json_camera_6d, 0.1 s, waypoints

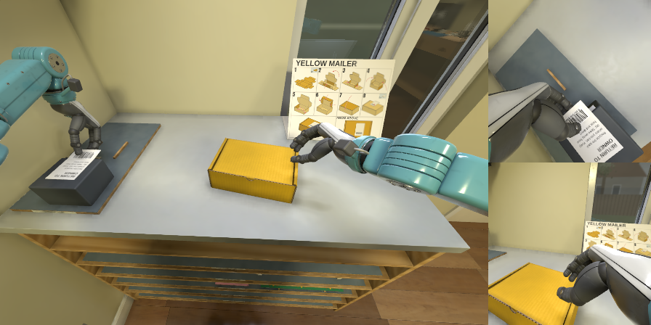R 126 -25 448, -62 33 71, 20 -81 55, 23, tips 15 28 124, 21 66 125, 4 66 125. L -458 -33 528, -3 100 -3, -4 -4 -100, 17, tips 15 -32 124, 21 -65 125, 4 -64 125. Base. Head 14 43. Camera 1315, 0 -73 -68
{"right": {"position": [0.126, -0.025, 0.448], "rotation": [-0.760, -0.485, -0.432, 0.203, -0.809, 0.552], "gripper": 0.023, "thumb": [0.015, 0.028, 0.124], "index": [0.021, 0.066, 0.125], "middle": [0.004, 0.066, 0.125]}, "left": {"position": [-0.458, -0.033, 0.528], "rotation": [0.999, 0.028, -0.037, -0.036, -0.035, -0.999], "gripper": 0.017, "thumb": [0.015, -0.032, 0.124], "index": [0.021, -0.065, 0.125], "middle": [0.004, -0.064, 0.125]}, "base": [0.000, 0.000, 0.000], "head": [0.251, 0.748]}

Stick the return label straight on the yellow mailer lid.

{"right": {"position": [0.126, -0.026, 0.448], "rotation": [-0.762, -0.485, -0.429, 0.201, -0.807, 0.556], "gripper": 0.023, "thumb": [0.015, 0.028, 0.124], "index": [0.021, 0.066, 0.125], "middle": [0.004, 0.066, 0.126]}, "left": {"position": [-0.458, -0.037, 0.528], "rotation": [0.999, 0.028, -0.037, -0.036, -0.034, -0.999], "gripper": 0.013, "thumb": [0.015, -0.034, 0.124], "index": [0.021, -0.061, 0.125], "middle": [0.004, -0.059, 0.125]}, "base": [0.000, 0.000, 0.000], "head": [0.262, 0.745]}
